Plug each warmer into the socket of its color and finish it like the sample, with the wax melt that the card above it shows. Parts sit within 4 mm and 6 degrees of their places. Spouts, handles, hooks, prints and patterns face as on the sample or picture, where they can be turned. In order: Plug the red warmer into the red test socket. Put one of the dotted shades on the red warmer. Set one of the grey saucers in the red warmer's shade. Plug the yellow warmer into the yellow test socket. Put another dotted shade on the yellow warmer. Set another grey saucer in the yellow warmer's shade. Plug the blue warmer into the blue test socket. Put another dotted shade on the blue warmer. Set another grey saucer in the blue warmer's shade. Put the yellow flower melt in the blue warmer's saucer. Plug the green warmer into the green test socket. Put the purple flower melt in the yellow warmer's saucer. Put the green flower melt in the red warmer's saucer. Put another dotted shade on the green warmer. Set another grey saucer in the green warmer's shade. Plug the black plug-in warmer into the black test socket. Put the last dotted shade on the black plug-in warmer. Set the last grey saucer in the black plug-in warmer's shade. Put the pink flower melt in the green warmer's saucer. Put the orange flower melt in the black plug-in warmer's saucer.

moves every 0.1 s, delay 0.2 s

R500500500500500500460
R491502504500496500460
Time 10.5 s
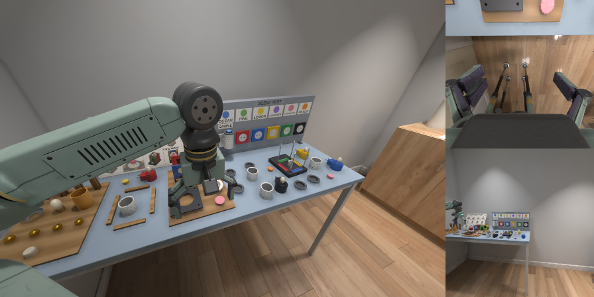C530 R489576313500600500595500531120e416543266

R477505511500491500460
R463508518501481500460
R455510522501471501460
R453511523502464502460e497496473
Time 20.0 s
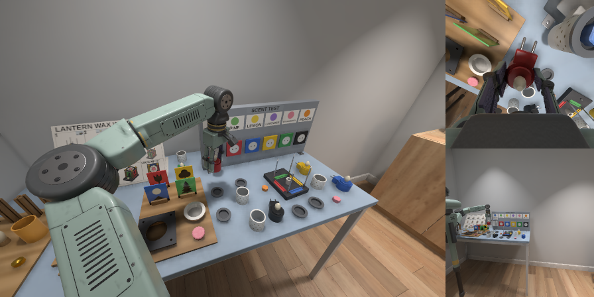C530 R494585369493600506565500576050e436544301

R544513533501514500500
R540513536501512500500
R530511532501509499500
R522509525501505499500
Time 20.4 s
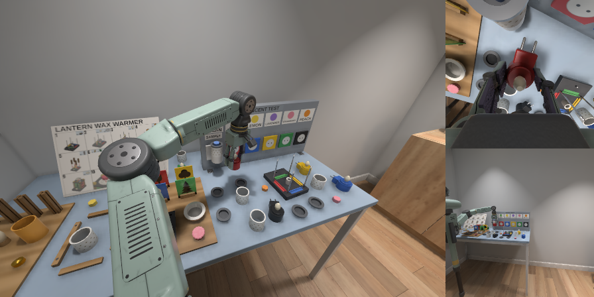C530 R514591381494600506579501561050e451548315

R511504514501502500500
hold
R499499501
hold
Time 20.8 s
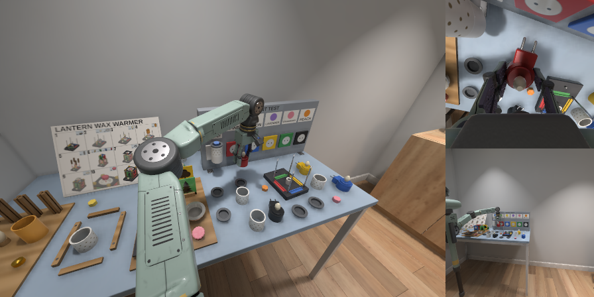C530 R522594389495600507583500556050e462551322

hold
hold
R497499508
R495499516
R495500521
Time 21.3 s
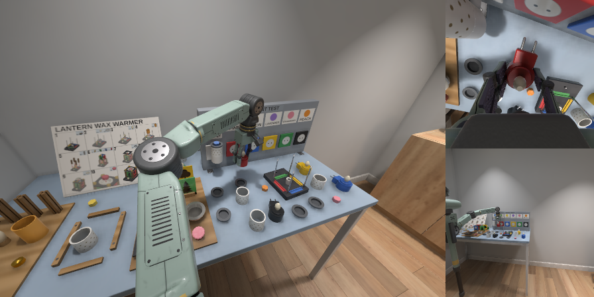C530 R522594390495600508583500556050e462551322

R495500520501500500500
R496500515
R496499511
R497499508
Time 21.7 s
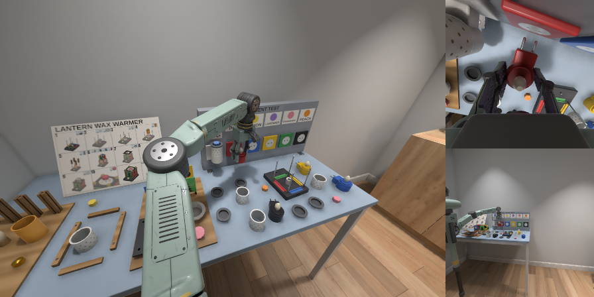C530 R520594397495600507583500556050e467552324

R498500507
hold
R499500503501500500500
hold
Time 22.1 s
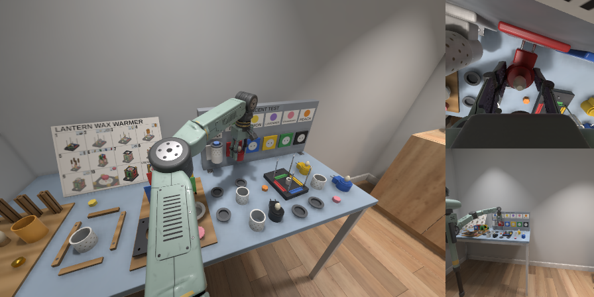C530 R519594401495600508583500556050e469553325

hold
R497499508
R495499515
R494499518502500501500
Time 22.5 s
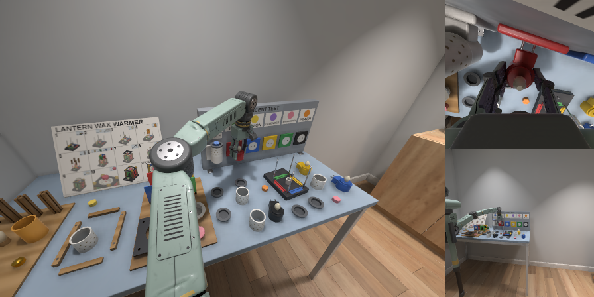C530 R519594401495600508583500556050e469553326

R494499519504500501500
R494498517
R495498516
R495498516
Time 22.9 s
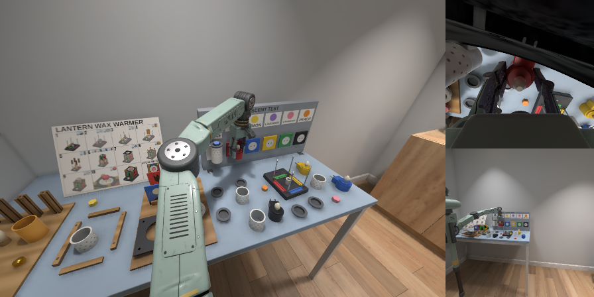C530 R518594405495600506583501555050e473554328

R495498515
R498498507505500501500
R500499499503500500500
R501499497
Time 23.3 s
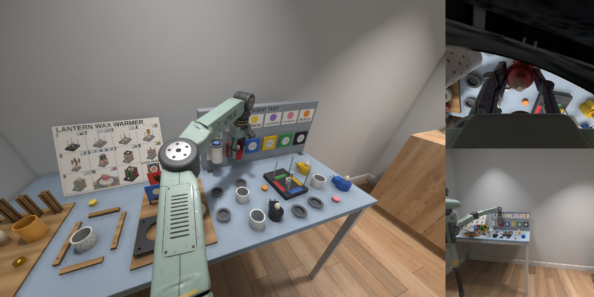C530 R518594405496600506583501555050e473554328

R501499497
hold
hold
hold
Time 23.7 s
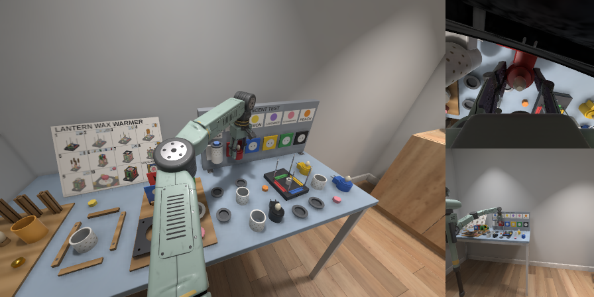C530 R518594404495600508583499555050e471554326

R500499498500500500518
R500499499
hold
R500500501
R500500501
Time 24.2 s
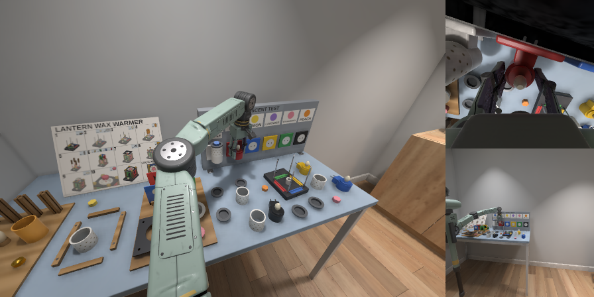C530 R518594404495600508583499555058e471553326

R500498500
R502490496
R503481490
R498475478
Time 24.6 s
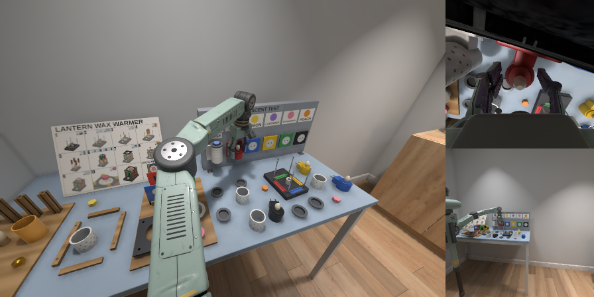C530 R518594404495600508583499555068e471553326

R490476468
R478482460500499500500
R467489457
R459495458
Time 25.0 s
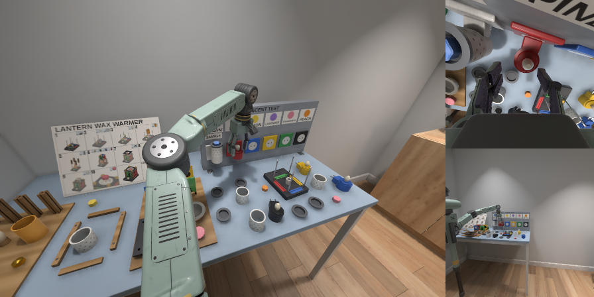C530 R517585396495600509583499555068e466548322

R456499462
R453501464499499500500
R451502465
R451503467499499500500
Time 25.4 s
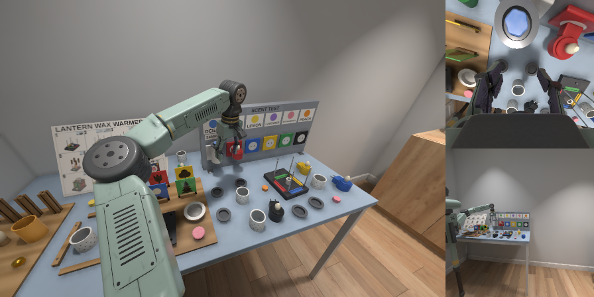C530 R502582379495599509583499556068e445545310

R452504468
R450504467499499500500
R450504467499499500500
R450504468
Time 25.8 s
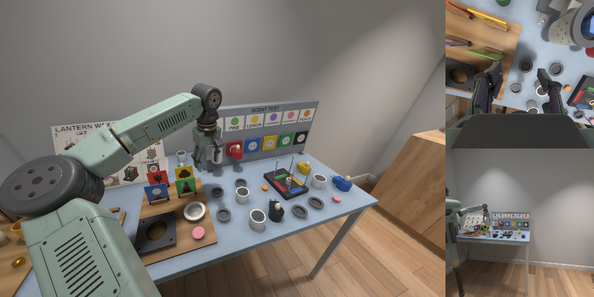C530 R482583365495599509582499557068e428547294

R450505468499499500500
R451507468e478510454
R451508469499499501500e484499448
R451509470499499501500e488499449
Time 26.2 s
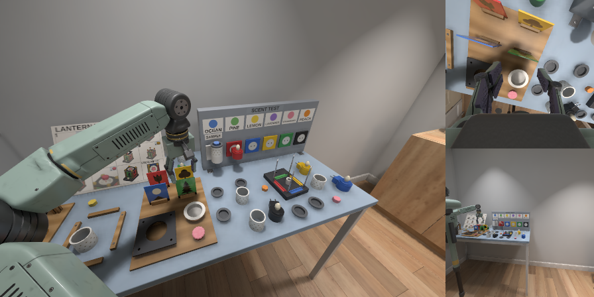C530 R462584352495599509581498558068e416552276

R450510470e489507452
R450512471e490513455
R450513472500499500500e496503453
R451514472e499502455
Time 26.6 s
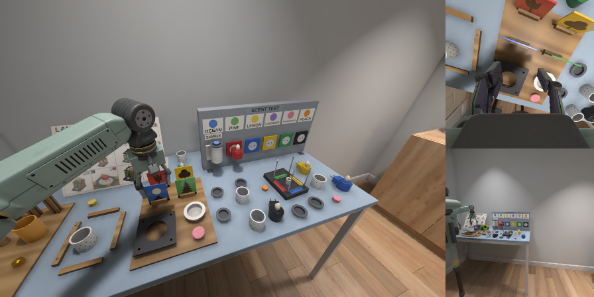C530 R442588339495599509581499559068e409554255

R450514472
R450515473500499501500
R451515474
R452516475
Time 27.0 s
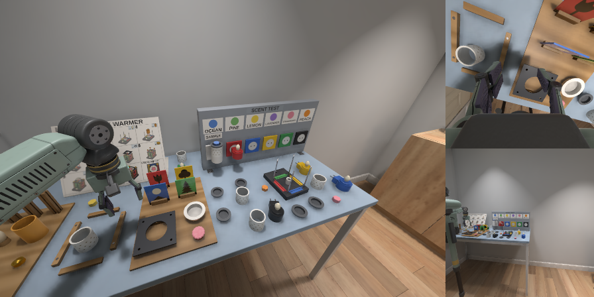C530 R421594328495599509580499560068e408557237

R454516476499499500500
R461515480
R471512485
R485507492
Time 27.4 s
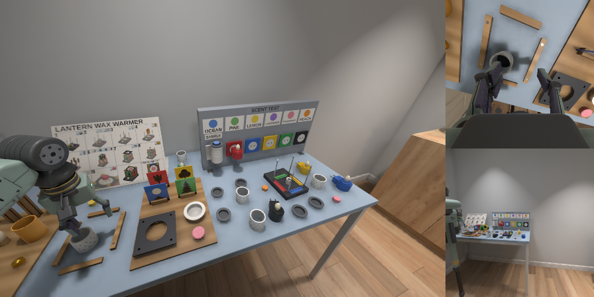C530 R401600317495599509580499561068e408564225

R494502497
hold
hold
hold
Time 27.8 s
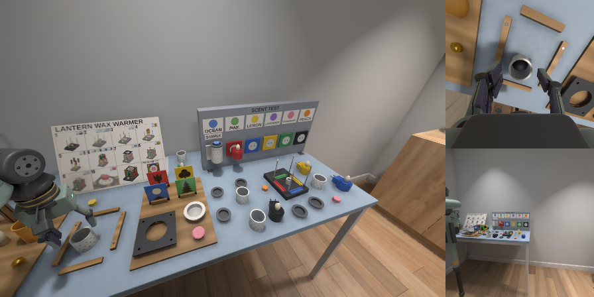C530 R393604313495600508579499561068e408567221

R501508501500495501500
R501516501500489501500
R500521501500486500500
R500519501500487500500
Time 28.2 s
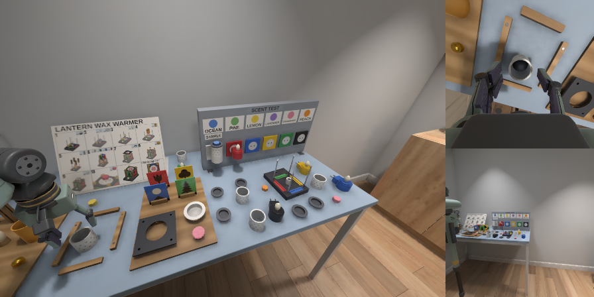C530 R393604313494599508579500561068e408567222

R501516501500491500500
R501512501500495501500
hold
R500502500
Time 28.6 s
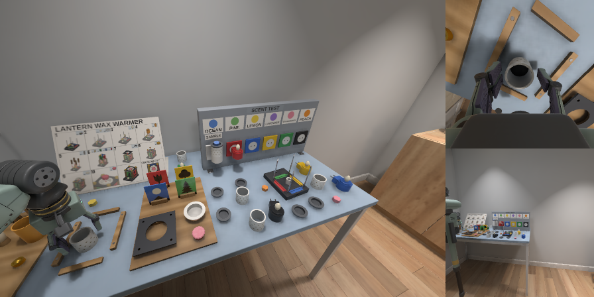C530 R393612313492599507567500575068e408570221

hold
R500500500
R500500500500500499480
hold
hold
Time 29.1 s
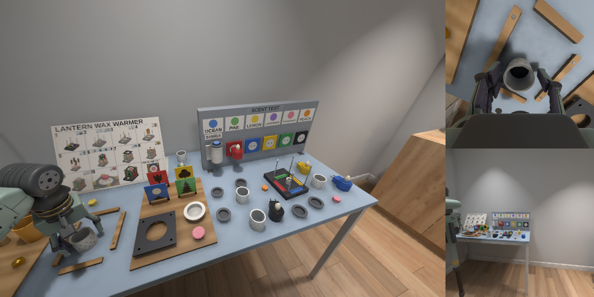C530 R393614313491599506565501576068e408570221

hold
hold
hold
R500498500
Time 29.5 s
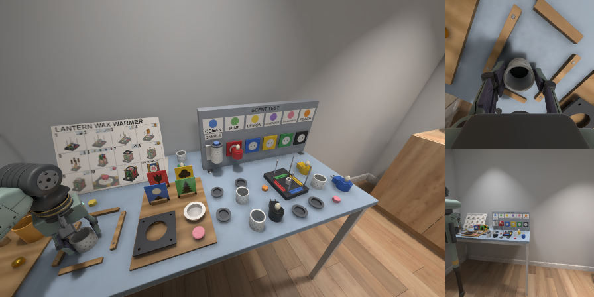C530 R393614313492599506565500576051e408570221

R502490501500500500497
R506479503500501500500
R518470508500502501500
R531466514500504501500
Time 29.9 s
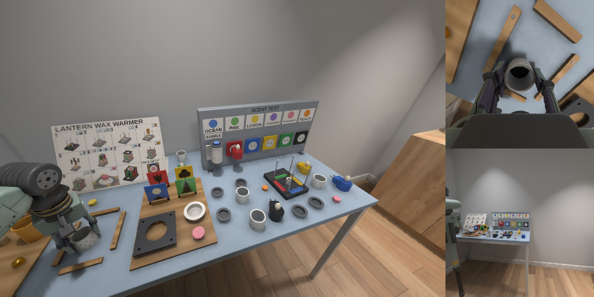C530 R394612314492599506565500576050e408569221

R541469519500505500500
R546474522500505499500
R550477523500506499500
R551480523500506500500
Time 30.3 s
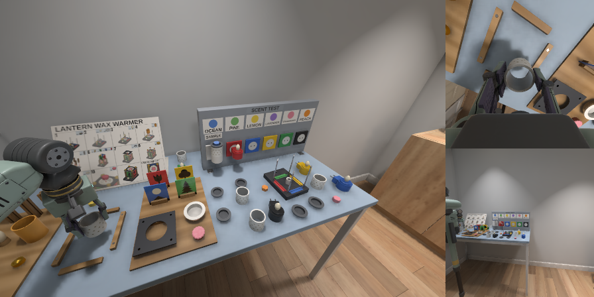C530 R404600319491599507568501573050e408562227

R550481524500506500500
R549482524500506500500
R550482525500506499500
R550483525500506499500e509481537
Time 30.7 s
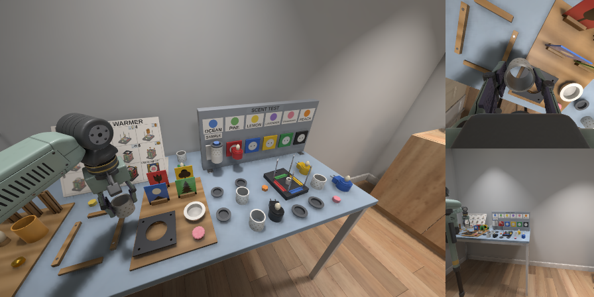C530 R423592327492599508573501568050e409555239

R550484527501507499500e512480539
R549485527501507500500
R548486529500507500500
R548487530500506500500
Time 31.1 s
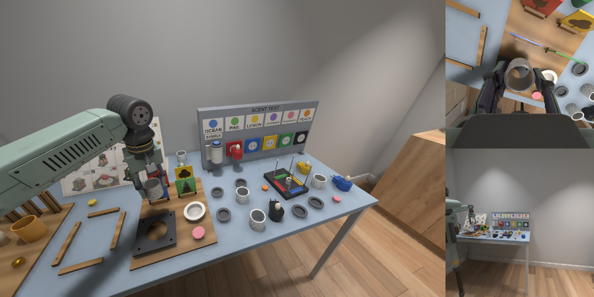C530 R446584339493599508580501560050e412547255

R548488532500506499500
R547489532501507499500e522497548
R547490534501507500500e524504552
R547492534501506500500e528503550
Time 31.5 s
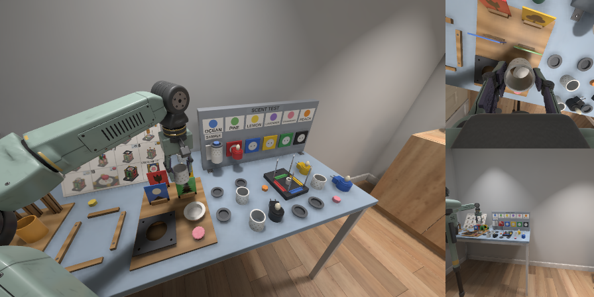C530 R466579351494599508585501553050e420541274

R548492534500506500500e534497545
R547492535501506500500e538494540
R545492535501506500500
R544492538501506499500
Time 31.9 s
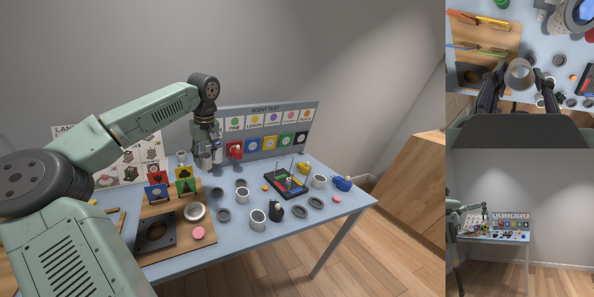C530 R486575365495599509589501545050e432541295

R542493541501506499500
R538495544501506500500
R533498546501505500500
R528501548501505500500
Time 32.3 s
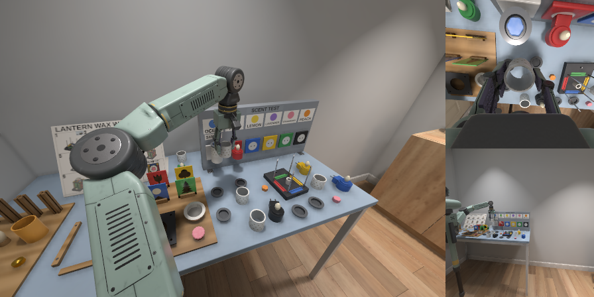C530 R504572381496600509593500537050e451540310

R521503543
R514504533502502500500
R506502519
hold
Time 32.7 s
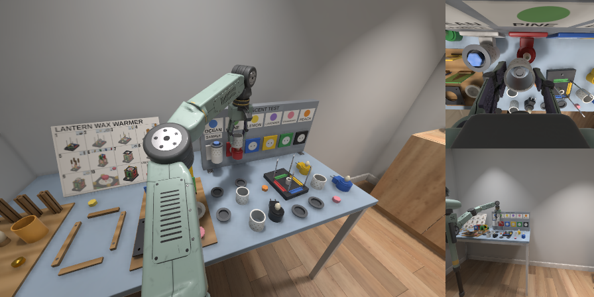C530 R516572399497600509595501531050e473542322

hold
hold
hold
hold
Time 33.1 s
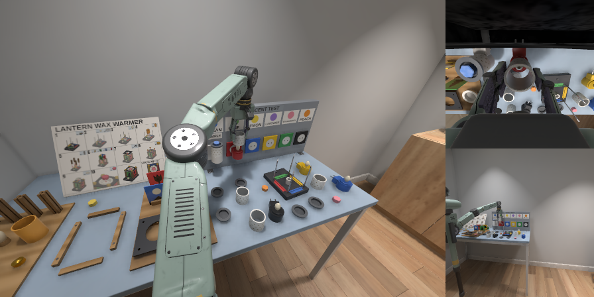C530 R518572404497599510595500530050e479544324

R499510501
R499520501
R498524501
R499519500
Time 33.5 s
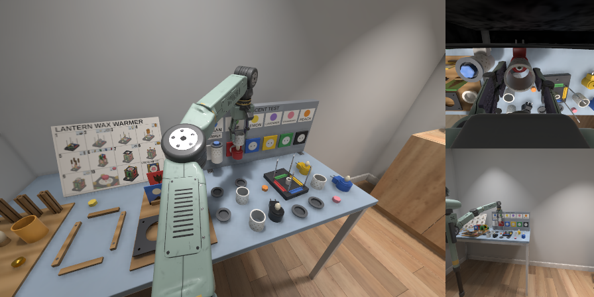C530 R518573404497599511595500530050e478544324

R500513500500500501500
R500510500
R500507500
hold
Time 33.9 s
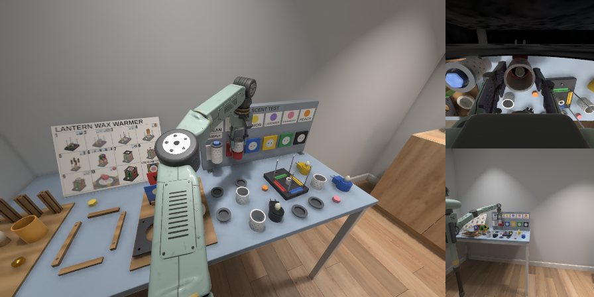C530 R518582404496599511595501530050e474547325

hold
R500500500500500500521
hold
hold
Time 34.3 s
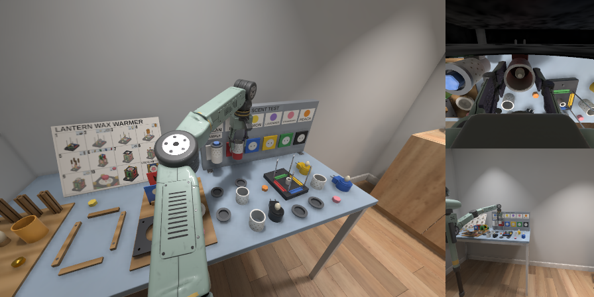C530 R518583404496599511595501530050e473548325

hold
hold
hold
R500500499
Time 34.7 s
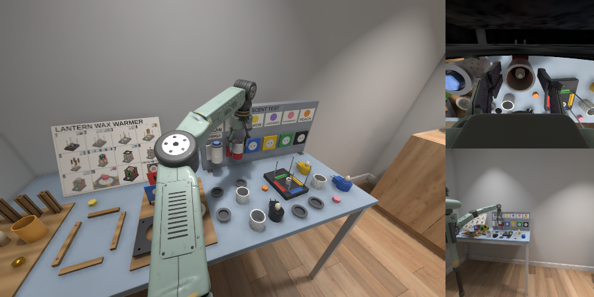C530 R518583404496599511595501530072e473548325

R502498492500499500500
R504496483500496500500
R503499469499488500500
R499506458499480499500
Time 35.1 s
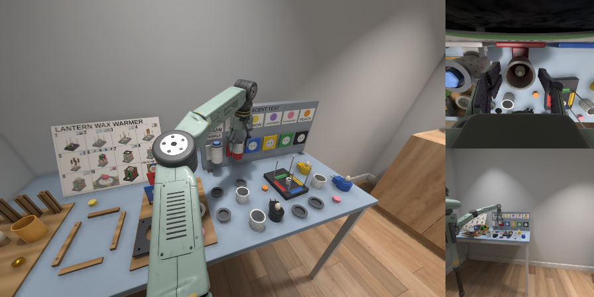C530 R518583402496599511595501531072e472548324

R493513453499475499500
R490515455498473499500
R488517456498472499500
R487518459498472499500e469502483
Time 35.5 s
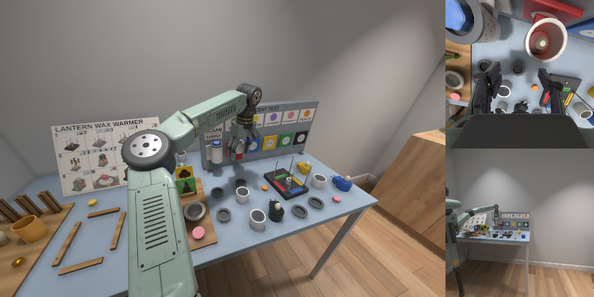C530 R518585388494599509585500552072e460545319

R485519460498472498500e469509485
R485518461498472498500e471508484
R485518461499472499500e472503480
R485519461499472499500e474499478
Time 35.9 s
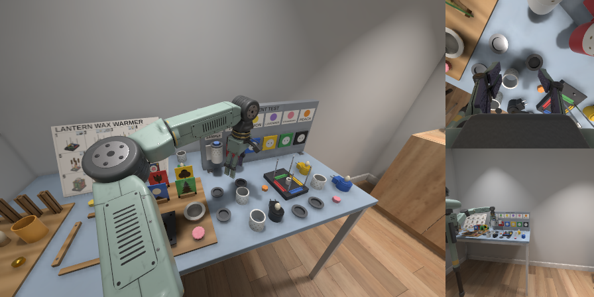C530 R512593369493600505554500584072e447545311

R485521461499472499500e473508480
R485522460499472498500e472516481
R485522458499473498500e473513478
R486521459499476499500
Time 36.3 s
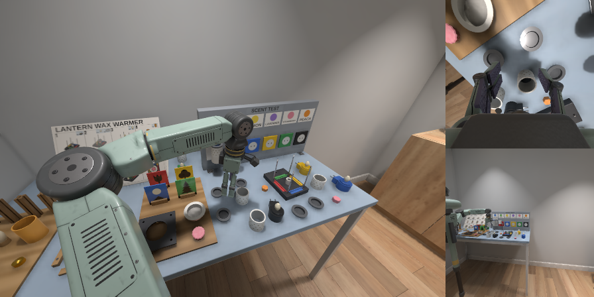C530 R506601352493600502517499598072e436547303

R489518466499483499500
R493513477499492499500
R496508487499497500500
hold
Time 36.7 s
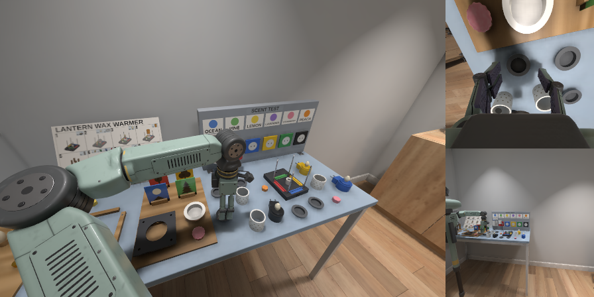C530 R501609338495600500490499599072e426550293

R500500500
hold
hold
R501510505
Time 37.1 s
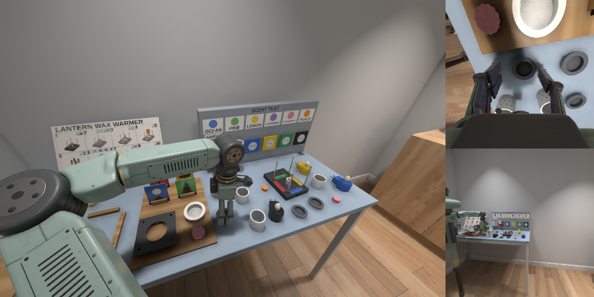C530 R500611335495600499487500599072e424551291

R502520509
R501521508
R500515504
R500507501
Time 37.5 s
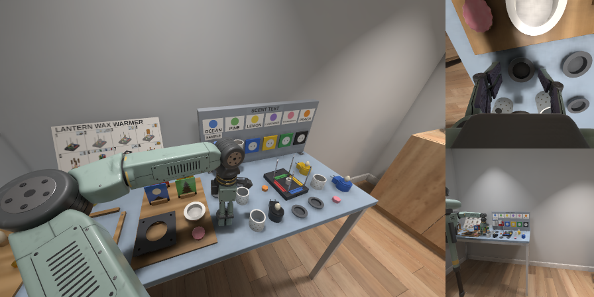C530 R501616337495600499487500599072e425552293

hold
hold
R500500500
R500500500500500500481
hold
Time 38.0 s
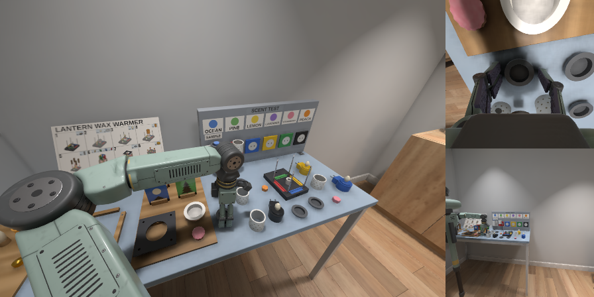C530 R501619338495600499487500599072e425554294

hold
hold
hold
R500500500500500500497
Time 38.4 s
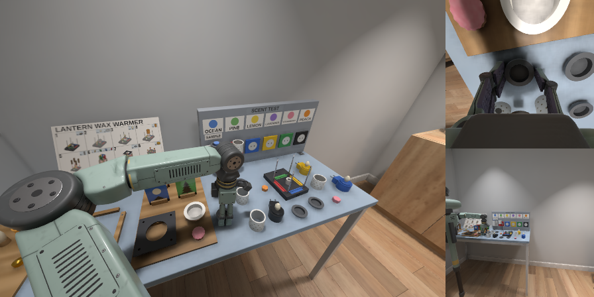C530 R501619338495600499487500599055e425554294

R500499500
R500493500
R500485500
R501474499
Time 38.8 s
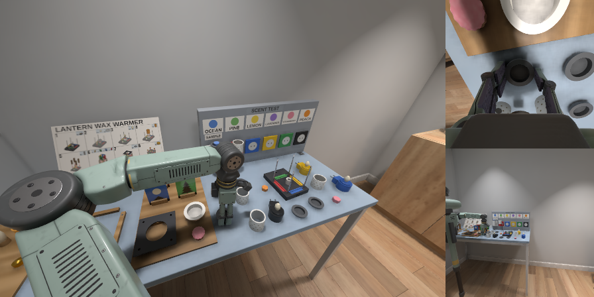C530 R501618338495600499487500599054e425554294

R502465499
R502461499
R502463499
R502470499
